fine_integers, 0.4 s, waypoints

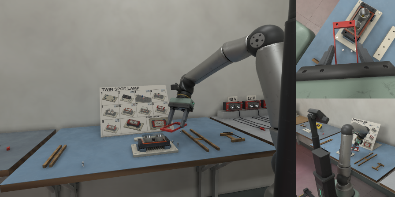R 381 244 105, -35 42 -84, 78 63 -1, 59. Base. Camera -338 483 318, 98 -16 -13, -16 -99 -3
38098,24379,10485,-11246,-23480,-3213,5902,0,0,0

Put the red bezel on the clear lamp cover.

36500,32114,10175,-17026,-20327,-4985,5015,-10,24,0
